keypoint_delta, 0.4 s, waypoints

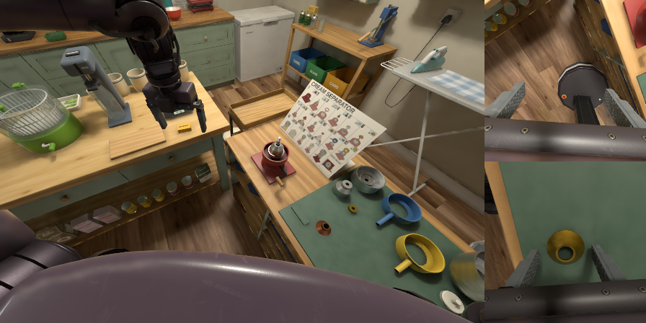R 442 653 -168, 0 100 0, 88 0 47, 72. L -171 318 359, 0 100 0, 99 0 -12, 110. Base. Camera 692, 0 81 59, 100 0 0

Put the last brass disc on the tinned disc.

R500515500500500500500500500 L500500499499499501499499500 B500500500
